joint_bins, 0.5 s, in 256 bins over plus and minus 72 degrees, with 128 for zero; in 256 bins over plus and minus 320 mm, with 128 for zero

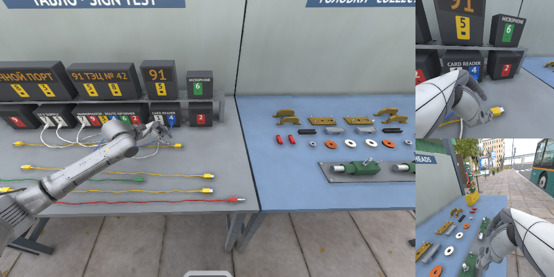R joints -24 64 23 132 22 -85 123, 447 -639 1046, 64 0 -77, 0 -100 0, 14, tips 16 29 122, 18 73 123, 7 47 80, -11 43 71. L joints 29 48 -41 106 47 -42 65, 672 174 874, 1 -64 -77, -100 -1 0, 14, tips 15 -29 134, 16 -71 135, 7 -47 80, -11 -43 71. Torso joints 735. Base. Head 0 46. Camera 134 -1 1435, 69 0 -72, 0 -100 0

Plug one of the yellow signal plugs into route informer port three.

128 128 128 128 128 128 128 35 128 128 128 128 128 128 128 128 128 128 128 128 129 129 127 127 132 129 124 35 128 129 128 128 127 128 128 128 128 128 127 128 128 128 128 128 128 128
